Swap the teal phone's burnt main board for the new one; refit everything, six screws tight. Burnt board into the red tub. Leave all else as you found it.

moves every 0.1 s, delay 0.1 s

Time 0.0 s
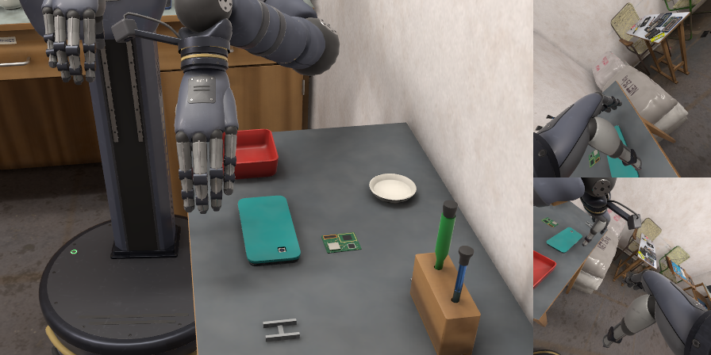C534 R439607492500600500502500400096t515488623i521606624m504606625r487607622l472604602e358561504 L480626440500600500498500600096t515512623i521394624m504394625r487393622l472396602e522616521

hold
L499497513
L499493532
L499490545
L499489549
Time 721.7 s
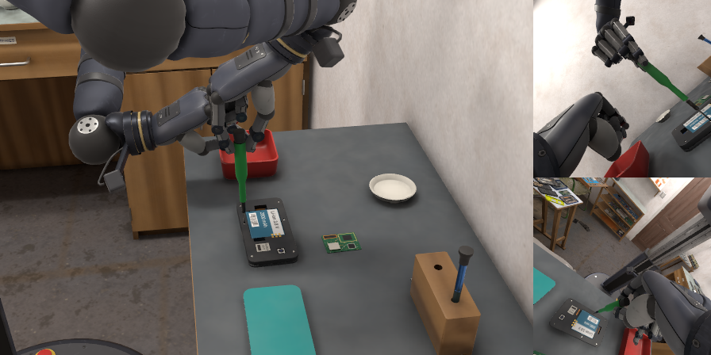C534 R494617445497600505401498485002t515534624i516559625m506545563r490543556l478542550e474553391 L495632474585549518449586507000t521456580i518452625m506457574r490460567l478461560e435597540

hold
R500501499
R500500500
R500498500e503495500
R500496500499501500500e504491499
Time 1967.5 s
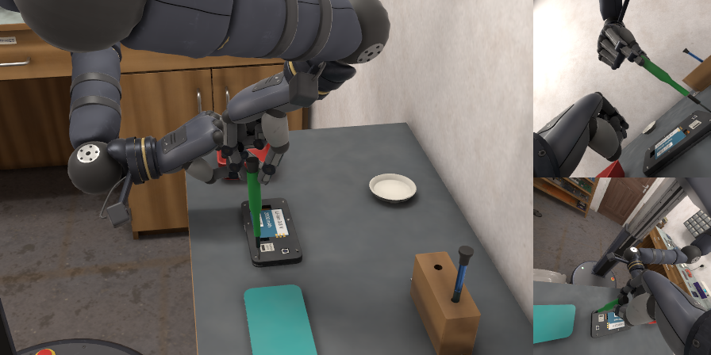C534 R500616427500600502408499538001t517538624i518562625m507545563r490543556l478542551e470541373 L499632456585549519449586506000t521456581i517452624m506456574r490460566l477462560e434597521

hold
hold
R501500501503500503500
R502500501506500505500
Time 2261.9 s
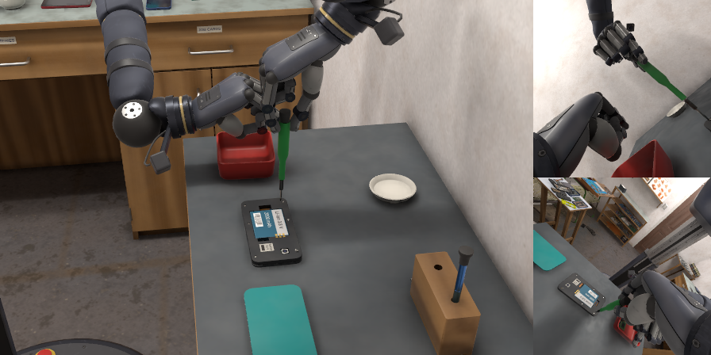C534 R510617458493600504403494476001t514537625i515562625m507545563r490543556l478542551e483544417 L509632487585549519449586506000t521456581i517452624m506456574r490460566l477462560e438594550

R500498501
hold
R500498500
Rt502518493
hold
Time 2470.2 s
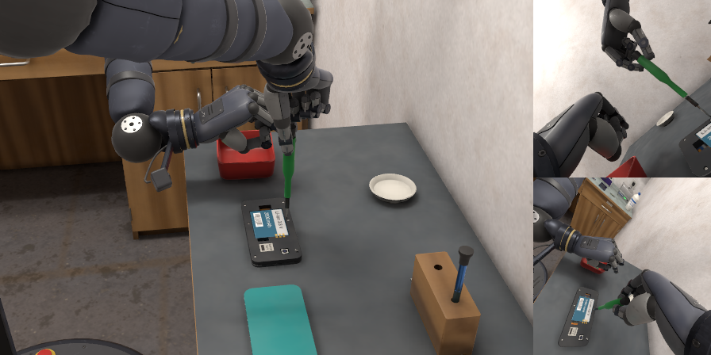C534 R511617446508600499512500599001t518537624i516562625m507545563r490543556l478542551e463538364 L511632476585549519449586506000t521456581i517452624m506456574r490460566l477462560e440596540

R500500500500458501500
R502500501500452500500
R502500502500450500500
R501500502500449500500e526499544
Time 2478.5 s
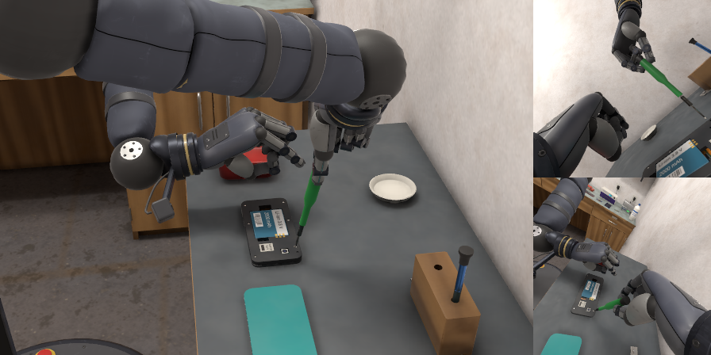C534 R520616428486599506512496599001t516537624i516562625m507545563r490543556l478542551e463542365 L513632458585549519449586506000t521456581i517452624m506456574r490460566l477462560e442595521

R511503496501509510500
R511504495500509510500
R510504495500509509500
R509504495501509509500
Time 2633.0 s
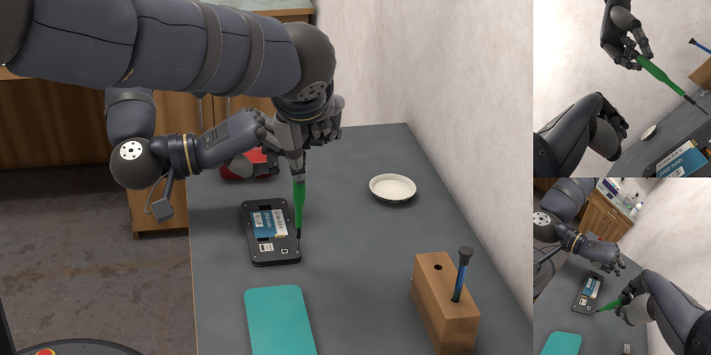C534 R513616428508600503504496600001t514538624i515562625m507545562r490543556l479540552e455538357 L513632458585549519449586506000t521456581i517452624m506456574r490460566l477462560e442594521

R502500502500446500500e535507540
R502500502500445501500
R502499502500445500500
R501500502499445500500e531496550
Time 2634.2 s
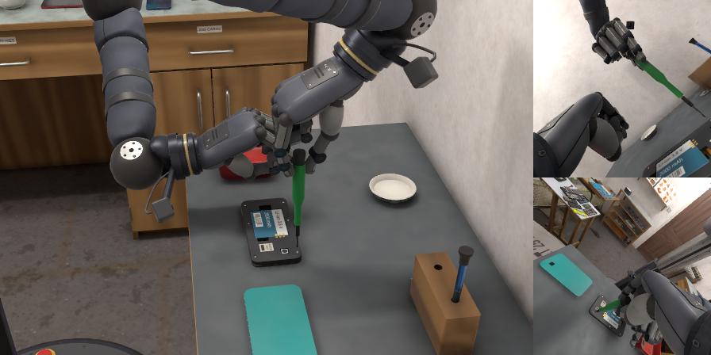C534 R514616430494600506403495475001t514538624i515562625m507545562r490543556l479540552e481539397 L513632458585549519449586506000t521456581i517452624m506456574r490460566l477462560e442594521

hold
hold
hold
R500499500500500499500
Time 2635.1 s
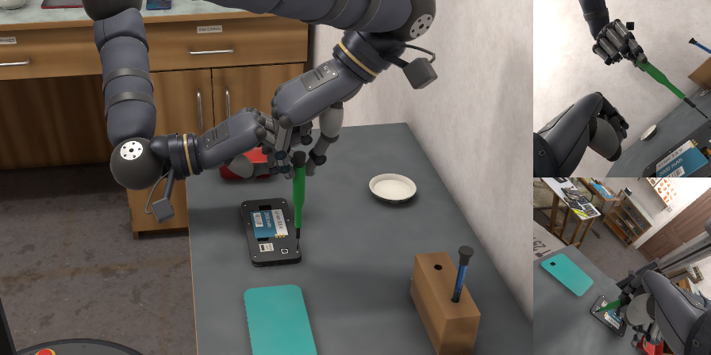C534 R514617430494600505403496476001t514538624i515562625m507545562r490543556l479540552e481539397 L513632458585549519449586506000t521456581i517452624m506456574r490460566l477462560e442594521

hold
hold
R499500500
hold
R500500500
hold
R500500500
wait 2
R500502500
R500503500
R500503500
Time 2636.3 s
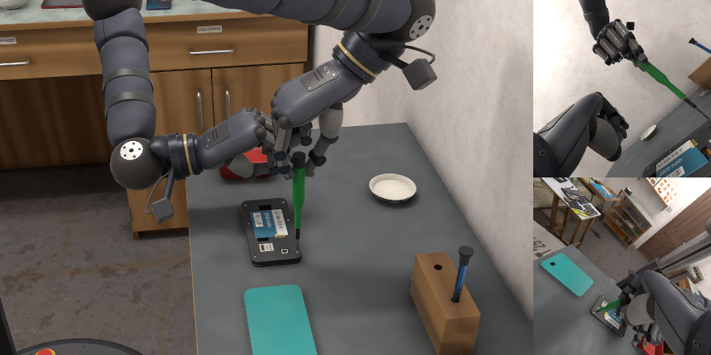C534 R514617429494600505403496476001t514538624i515562625m507545562r490543556l479540552e481539397 L513632458585549519449586506000t521456581i517452624m506456574r490460566l477462560e442594521

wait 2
R500502500
R500503500
hold
R499503500500501500500
R500503500500507500500
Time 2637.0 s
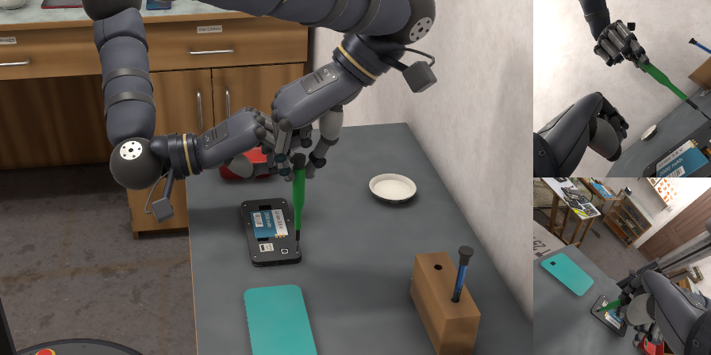C534 R514618429494600505403496476001t514538624i515562625m507545562r490543556l479540552e481540397 L513632458585549519449586506000t521456581i517452624m506456574r490460566l477462560e442594521

R500503500500514500500
R500503499500522500500
R500503498500528500500
R499503497500531500500e492503478
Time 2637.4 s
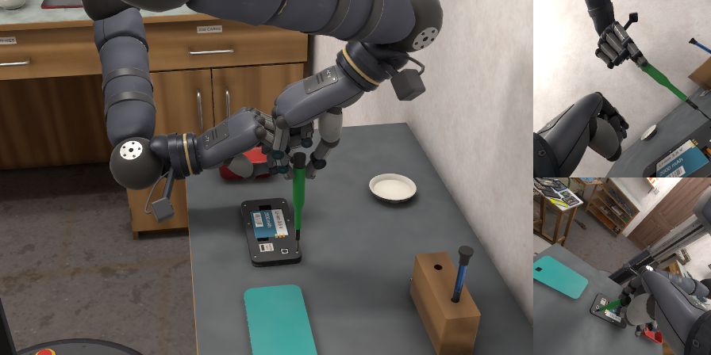C534 R514618430496600506400496500001t514538624i515562625m507545562r490543556l479540552e480541395 L513632458585549519449586506000t521456581i517452624m506456574r490460566l477462560e442594521

R499503497500532500500
R499503498500532500500
R499503498501531500500
R499503498500526500500e488500477
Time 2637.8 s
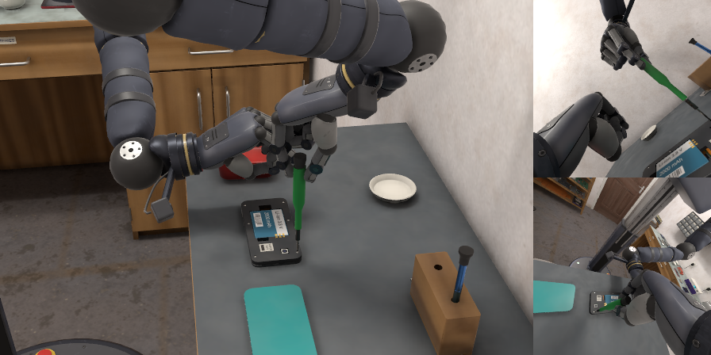C534 R514618429499600507410496544001t514538624i515562625m507545562r490543556l479540552e476542385 L513632458585549519449586506000t521456581i517452624m506456574r490460566l477462560e442595521

R499503499500519500500
R500503500500510500500
hold
hold
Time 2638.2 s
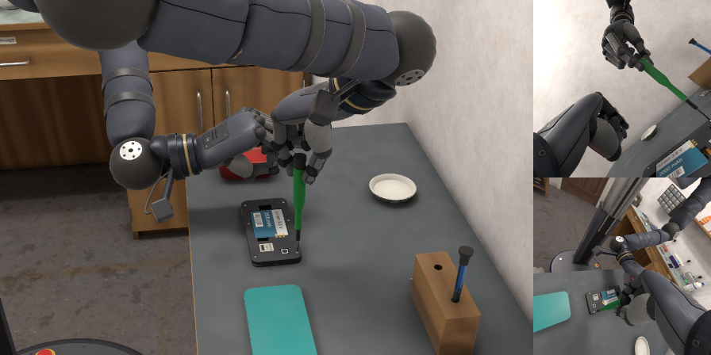C534 R514618429501600508423496564001t514538624i515562625m507545562r490543556l479540552e472542378 L513632458585549519449586506000t521456581i517452624m506456574r490460566l477462560e442594521

hold
R499503498500507500500
R498503498500514500500
R498503497500522500500
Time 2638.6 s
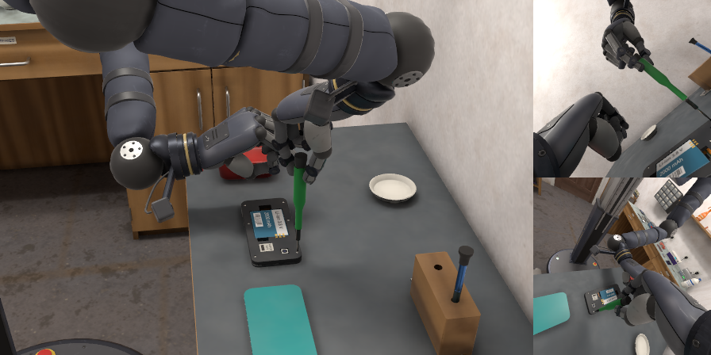C534 R514618429502600508430496571001t514538624i515562625m507545562r490543556l479540552e470542375 L513632458585549519449586506000t521456581i517452624m506456574r490460566l477462560e442594521

R498503498500529500500
R498503498500532500500e480498473
R498503499500532500500
R498503499500532500500
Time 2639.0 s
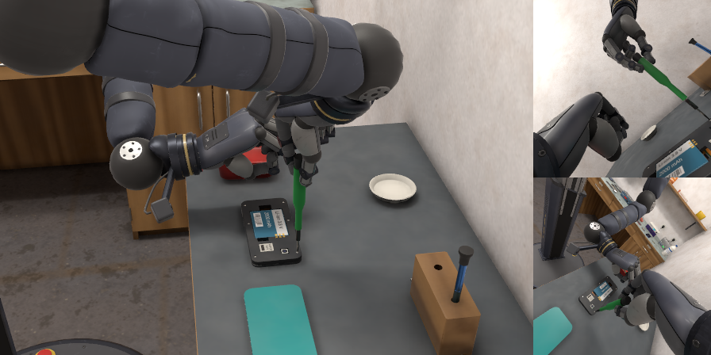C534 R513618428505600506461496592001t514538624i515562625m507545562r490543556l479540552e464542367 L513632458585549519449586506000t521456581i517452624m506456574r490460566l477462560e442594521

R498503499500531500500
R498503500500525500500
R498503500501518500500e491494490
R499503500501510500500
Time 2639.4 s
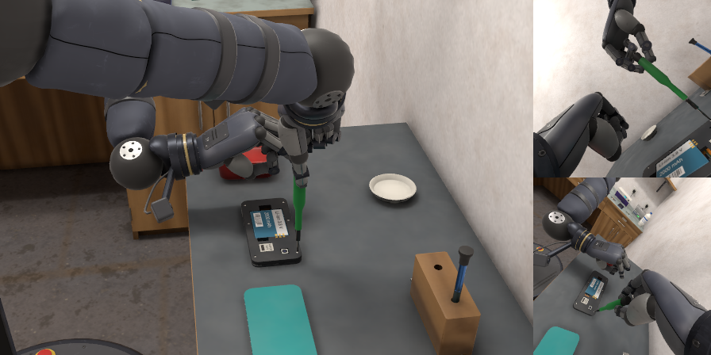C534 R513618428507600504502496600001t514538624i515562625m507545562r490543556l479540552e455540358 L513632458585549519449586506000t521456581i517452624m506456574r490460566l477462560e442594521

R499503499500504500500
hold
hold
R499503500500506501500
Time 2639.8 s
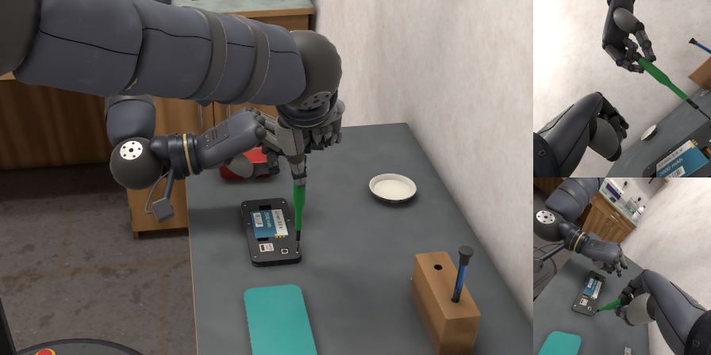C534 R513618428507600504506495600001t514538624i515562625m507545562r490543556l479540552e455539357 L513632458585549519449586506000t521456581i517452624m506456574r490460566l477462560e442594521

R499503500499514501500
R498504499499521500500
R498504499499525500500
R497504499500526501500
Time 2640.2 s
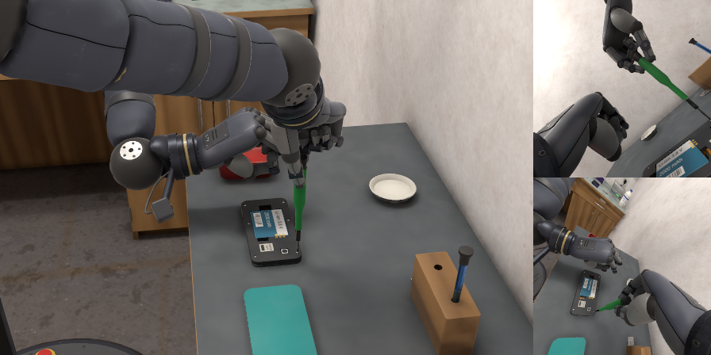C534 R513618428508600502529496596001t514538624i515562625m507545562r490543556l479540552e453537355 L513632458585549519449586506000t521456581i517452624m506456574r490460566l477462560e442594521

R498504501500525501500e494499495
R498504501500524501500e486518495
R498504501500527500500e481529496
R498504499500529500500e482530499
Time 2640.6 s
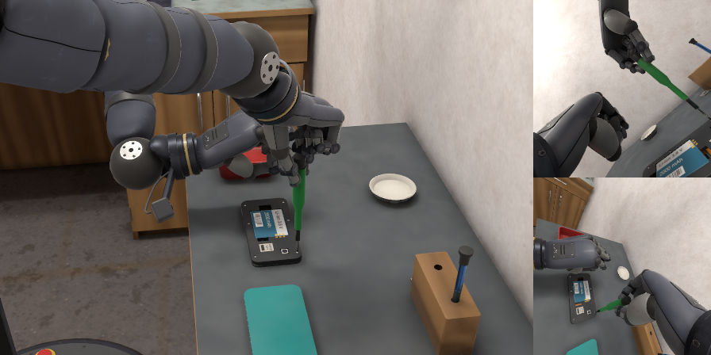C534 R512618429507600499565496576000t513538624i515562625m507545562r490543556l479540552e448540352 L513632458585549519449586506000t521456581i517452624m506456574r490460566l477462560e442594521

R499503499500526500500e488524501
R500503499499519500500
R500503500499511500500
hold
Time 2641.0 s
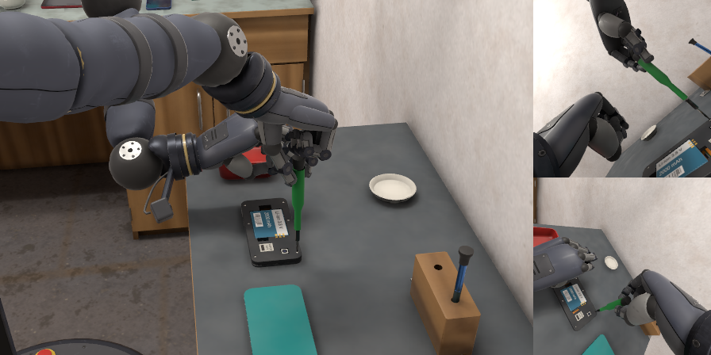C534 R512618429507600497583496556001t513538624i515562625m507545562r490543556l479540552e445546353 L513632458585549519449586506000t521456581i517452624m506456574r490460566l477462560e442595521

hold
hold
R499503499500507500500
R500503500500514500500
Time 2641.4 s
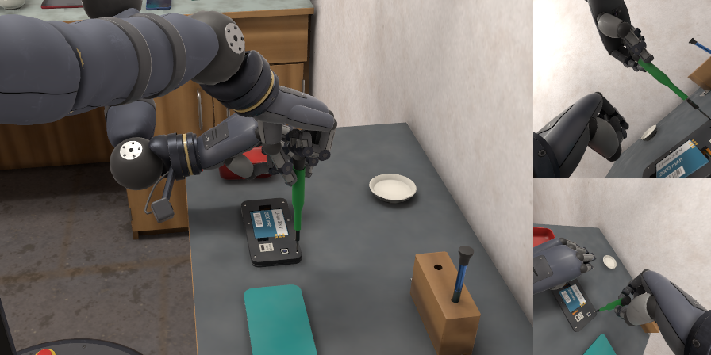C534 R512618429507600497585496553001t513538624i515562625m507545562r490543556l479540552e445547353 L513632458585549519449586506000t521456581i517452624m506456574r490460566l477462560e442594521

R500503501500522501500
R499503501500528501500
R499503501499532500500
R499503501499532500500e509522521
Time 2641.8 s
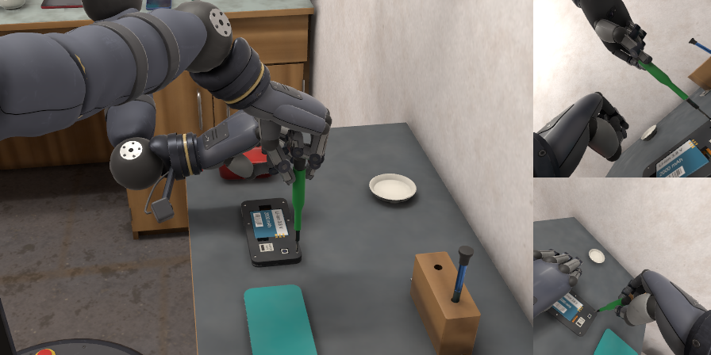C534 R512618429506600495598496522001t513538624i515562625m507545562r490543556l479540552e445554356 L513632458585549519449586506000t521456581i517452624m506456574r490460566l477462560e442594521

R500503501500532500500
R500503501500531501500
R499503501499526501500
R499503501499519500500
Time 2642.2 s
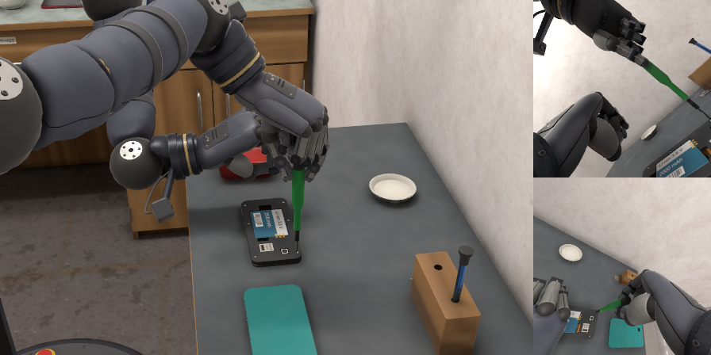C534 R512618430503600494597496477001t513538624i515562625m507545562r490543556l479540552e448562365 L513632458585549519449586506000t521456581i517452624m506456574r490460566l477462560e442594521

R499503500499511500500
hold
hold
R500501499
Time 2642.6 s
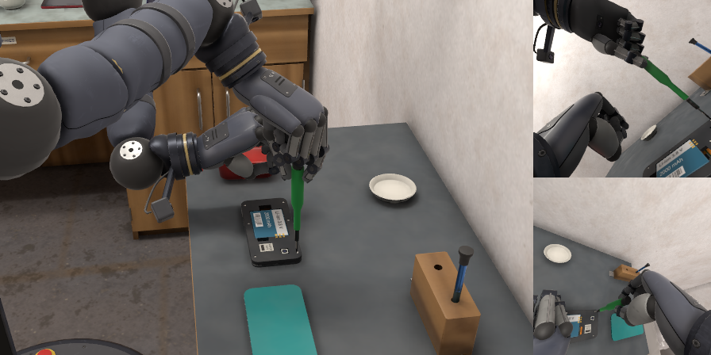C534 R512618430502600492593495464001t513538624i515562625m507545562r490543556l479540552e450566370 L513632458585549519449586506000t521456581i517452624m506456574r490460566l477462560e442594521

R500499500
R500497500e502496499
R500495500500498500500e502494497
R500497499500488500500e497490489
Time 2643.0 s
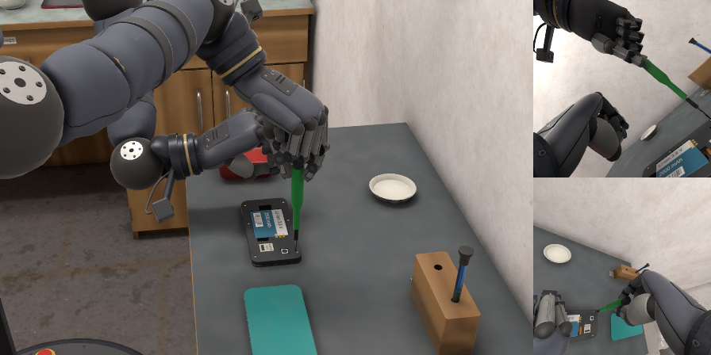C534 R512617430502600492593496464001t514538624i515562625m507545562r490543556l479540552e451565370 L513632458585549519449586506000t521456581i517452624m506456574r490460566l477462560e442594521

R499500499500476500500
R500501498500462500500
R499500498500451500500
R499500497501449500500e489464470
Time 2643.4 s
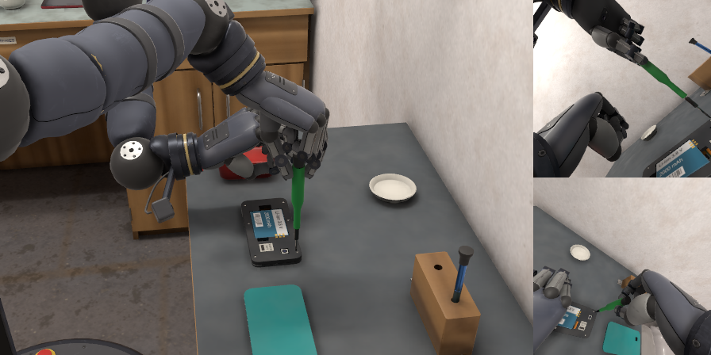C534 R512617429504600493600496506001t514538624i515562625m507545562r490543556l479540552e447559362 L513632458585549519449586506000t521456581i517452624m506456574r490460566l477462560e442594521

R500500498501452501500
R501499498501459500500
R502498499501467500500e509469493
R501499499501473500500
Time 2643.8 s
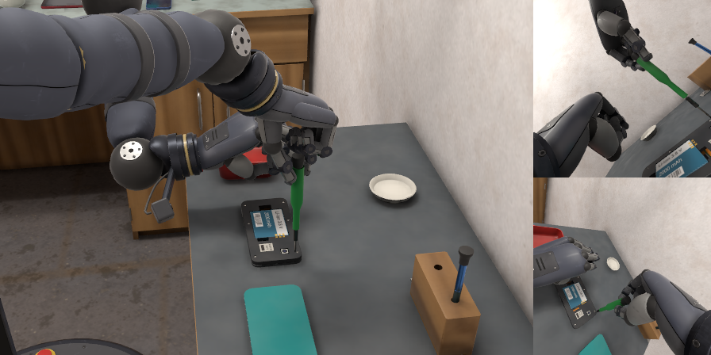C534 R512617428507600498571497570001t514538624i515562625m507545562r490543556l479540552e446542352 L513632458585549519449586506000t521456581i517452624m506456574r490460566l477462560e442594521

R501499499501475500500
R501500499500476500500
R502499499500476500500e513488506
R501500500500475500500
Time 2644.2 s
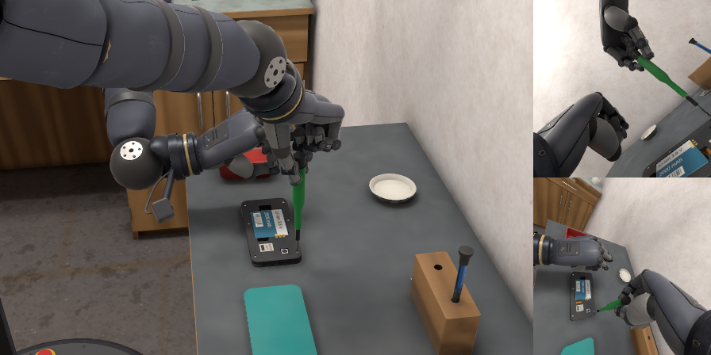C534 R512617428508600500546496589001t514538624i515562625m507545562r490543556l479540552e451535353 L513632458585549519449586506000t521456581i517452624m506456574r490460566l477462560e442594521

R501500500500474500500
R500500500501474501500e508510509
R500500500501467501500
R501499501500455500500
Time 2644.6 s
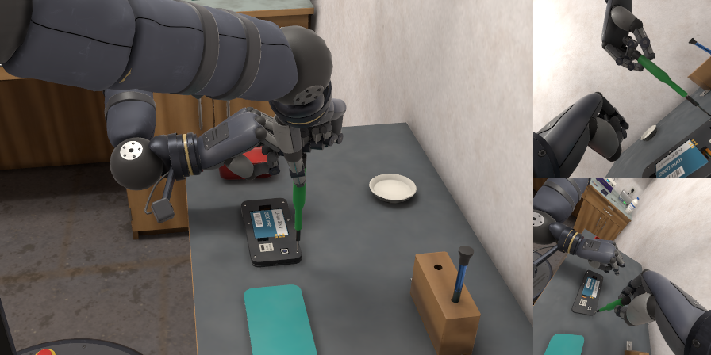C534 R513617428506600503509496599001t514538624i515562625m507545562r490543556l479540552e454537356 L513632458585549519449586506000t521456581i517452624m506456574r490460566l477462560e442594521

R502500502500447500500e531510535
R503500502500444500500
R503499502500443500500e537501549
R502499502500443500500
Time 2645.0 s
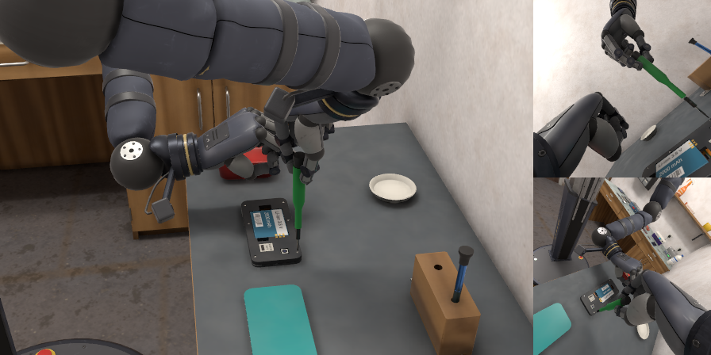C534 R513617428502600508437495578001t514538624i515562625m507545562r490543556l479540552e466541369 L513632458585549519449586506000t521456581i517452624m506456574r490460566l477462560e442594521

R502500501499443499500
R501500501499443499500e524494548
R501500501499449500500
R501500501498461500500
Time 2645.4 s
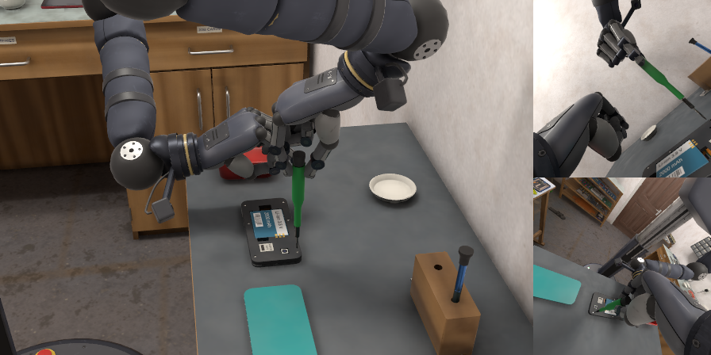C534 R514616429496600509400495506001t514538624i515562625m507545562r490543556l479540552e478541389 L513632458585549519449586506000t521456581i517452624m506456574r490460566l477462560e442594521

R500501500498475499500
R500501499499488499500
hold
hold
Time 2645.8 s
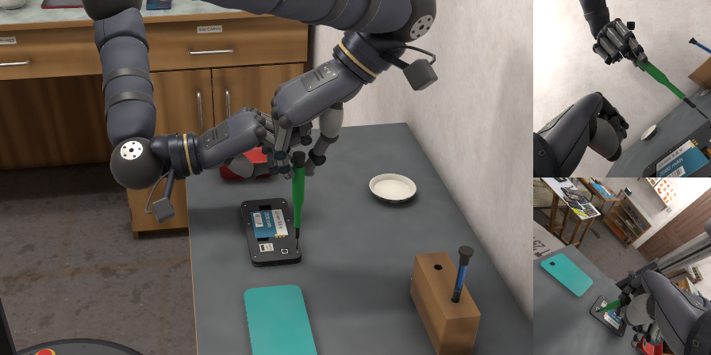C534 R514617429494600506403495475001t514538624i515562625m507545562r490543556l479540552e481539397 L513632458585549519449586506000t521456581i517452624m506456574r490460566l477462560e442594521

R501501501
hold
R500500501
hold
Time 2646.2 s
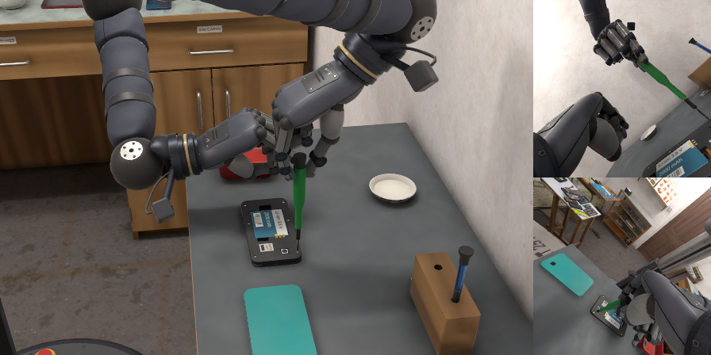C534 R514617429494600505403495476001t514538624i515562625m507545562r490543556l479540552e481540397 L513632458585549519449586506000t521456581i517452624m506456574r490460566l477462560e442594521

hold
R500500499
hold
R499500500
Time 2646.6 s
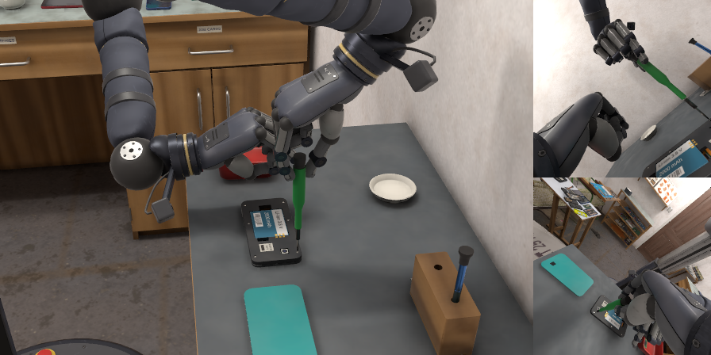C534 R514617429494600505403496476001t514538624i515562625m507545562r490543556l479540552e481540397 L513632458585549519449586506000t521456581i517452624m506456574r490460566l477462560e442594521

hold
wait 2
R500501500
R500503500
R500502500
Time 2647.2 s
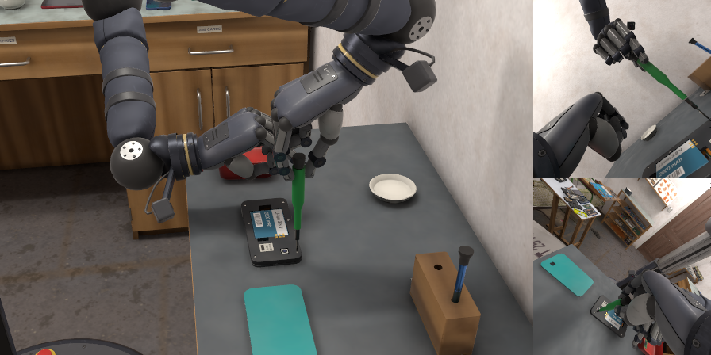C534 R514617429494600505403496476001t514538624i515562625m507545562r490543556l479540552e481540397 L513632458585549519449586506000t521456581i517452624m506456574r490460566l477462560e442594521

hold
hold
R500500500
R500498500
hold
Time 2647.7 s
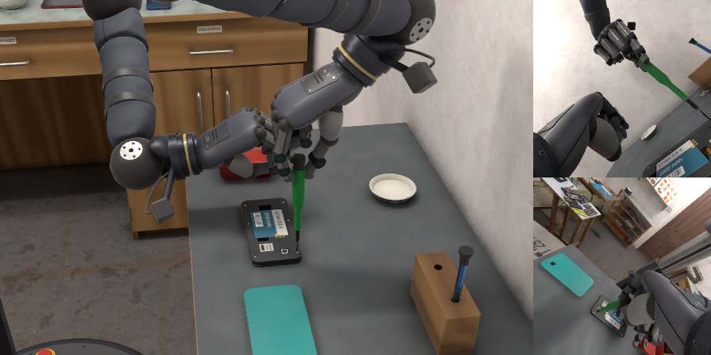C534 R514618429494600505403496476001t514538624i515562625m507545562r490543556l479540552e481540397 L513632458585549519449586506000t521456581i517452624m506456574r490460566l477462560e442594521

hold
hold
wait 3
R500502500
R500503500
